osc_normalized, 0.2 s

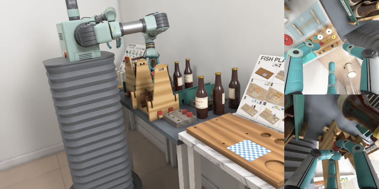R 430 -81 195, -19 -29 -94, 7 -96 28, 25, tips 0 16 124, 20 10 148, -20 11 148. L 347 321 348, 0 -3 -100, 0 -100 3, 63, tips 0 39 147, 34 -20 147, -34 -20 147. Base. Camera -226 -1399 538, 38 87 -31, 90 -43 -11

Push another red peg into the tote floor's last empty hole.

[-0.131, 0.001, -0.268, -0.039, -0.004, -0.003, 0.70, 0.000, 0.000, 0.000, 0.000, 0.000, 0.000, 0.000, 0.000, 0.000, -0.002, -0.002, 0.001, 0.000, 0.000, 0.000, 0.12, 0.000, 0.000, 0.000, 0.000, 0.000, 0.000, 0.000, 0.000, 0.000, 0.000, 0.000, 0.000]
